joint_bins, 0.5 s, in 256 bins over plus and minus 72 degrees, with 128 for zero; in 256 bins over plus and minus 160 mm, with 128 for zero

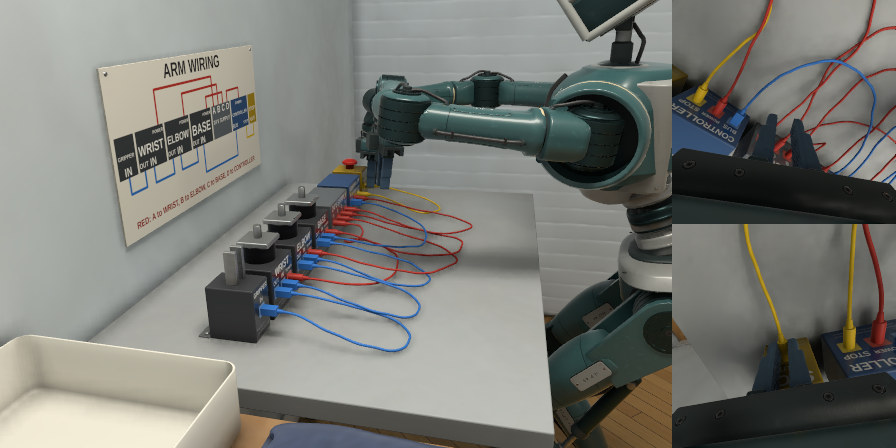R joints 91 15 -92 61 -91 84 -146, 594 -84 56, 8 2 -100, -21 98 0, 12. L joints 98 25 -92 92 -89 93 -73, 488 83 110, 8 6 -99, -64 77 0, 19. Torso joints 294. Base. Camera -39 1297 483, 45 -83 -34, -89 -46 -3

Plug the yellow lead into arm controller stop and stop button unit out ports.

128 127 128 127 128 129 127 61 129 131 128 136 128 129 132 57 128 128 128 128
